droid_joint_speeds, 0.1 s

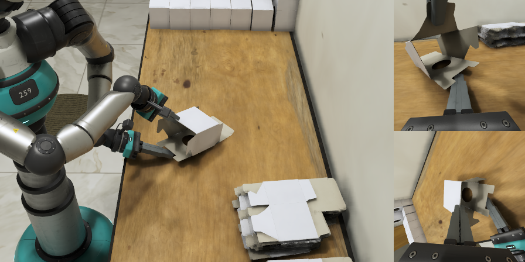R joints 64 -18 -95 89 -130 57 113, 218 343 142, 5 62 -78, -2 -78 -62, 0. L joints -34 33 -33 116 -65 -83 -71, 222 312 18, 64 68 -37, 73 -69 1, 0. Torso joints 248. Camera 962 -306 1027, -51 51 -69, 70 71 0

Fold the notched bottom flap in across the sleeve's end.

[-0.10, 0.01, -0.08, -0.05, -0.09, -0.08, -0.01, 0.97, -0.05, 0.15, 0.09, 0.02, 0.10, 0.04, 0.08, 1.00, 0.001]
